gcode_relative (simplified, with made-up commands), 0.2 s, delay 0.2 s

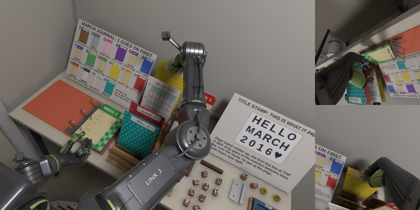R 723 -176 272, 4 26 -97, 100 -6 2, 0, tips 15 42 124, 25 52 126, 5 53 124, -10 40 64, -21 39 57. L 346 -7 103, 99 -2 10, -9 33 94, 32, tips 15 -24 124, 24 -70 125, 7 -70 125, -10 -41 61, -22 -40 56. Base. Camera 63 -296 824, 62 13 -77, 42 -89 19

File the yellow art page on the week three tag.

T1 G91 G1 X-5.2 Y-0.9 Z43.7 A-0.5 B-3.2 C0.0 S0.0
T1 M100 (thumb) 0.5 -0.3 1.0
T1 M100 (ring) 0.1 -0.1 -2.6
T1 M100 (little) 0.1 0.2 -1.3
T2 G91 G1 X1.8 Y-3.2 Z13.7 A3.3 B-7.4 C0.1 S31.9
T2 M100 (ring) 0.0 0.0 1.5
T2 M100 (little) 0.6 0.0 1.5
